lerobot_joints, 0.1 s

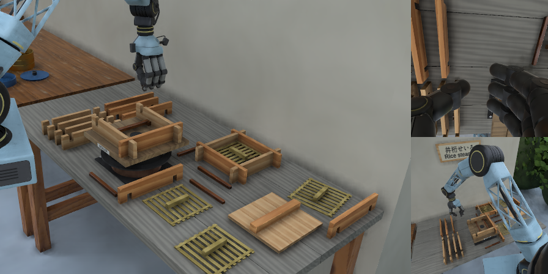R joints -28 41 13 90 -17 54 124, 650 421 209, 2 -9 -100, 26 -96 9, 26, tips 0 -26 176, 30 23 179, 0 23 178, -30 23 178. Torso joints 472. Base. Camera 79 -1117 847, 42 78 -46, 89 -44 6
{"j1.pos": -28.2, "j2.pos": 40.6, "j3.pos": 13.4, "j4.pos": 89.9, "j5.pos": -16.7, "j6.pos": 53.8, "j7.pos": 123.7, "grip.pos": 17, "thumb_x.pos": 0.0, "thumb_y.pos": -26.2, "thumb_z.pos": 175.8, "index_x.pos": 30.3, "index_y.pos": 23.2, "index_z.pos": 178.5, "middle_x.pos": 0.0, "middle_y.pos": 23.2, "middle_z.pos": 178.0, "ring_x.pos": -30.3, "ring_y.pos": 23.4, "ring_z.pos": 178.4, "t1.pos": 472.0, "forward.pos": 0.0, "left.pos": 0.0, "turn_left.pos": 0.0}

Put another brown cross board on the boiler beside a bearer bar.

{"j1.pos": -32.7, "j2.pos": 46.2, "j3.pos": 12.9, "j4.pos": 79.5, "j5.pos": -16.8, "j6.pos": 58.6, "j7.pos": 126.0, "grip.pos": 17, "thumb_x.pos": 0.0, "thumb_y.pos": -26.7, "thumb_z.pos": 175.8, "index_x.pos": 30.3, "index_y.pos": 23.0, "index_z.pos": 178.5, "middle_x.pos": 0.0, "middle_y.pos": 23.3, "middle_z.pos": 178.0, "ring_x.pos": -30.3, "ring_y.pos": 23.5, "ring_z.pos": 178.4, "t1.pos": 472.2, "forward.pos": 0.1, "left.pos": 0.0, "turn_left.pos": 0.0}
